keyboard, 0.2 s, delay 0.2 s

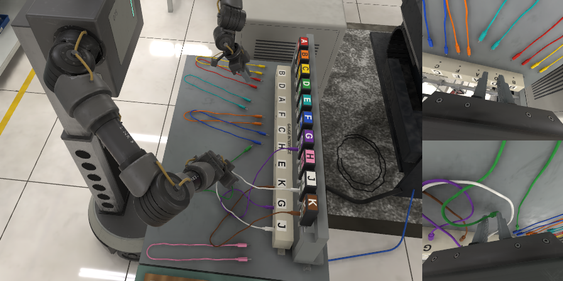R 78 1139 673, 39 87 31, -62 0 78, 19. L 154 1041 1083, 50 87 -6, 11 0 99, 22. Base. Camera 1178, 0 81 59, 100 -1 0

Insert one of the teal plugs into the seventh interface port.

R> a13 r30 s11
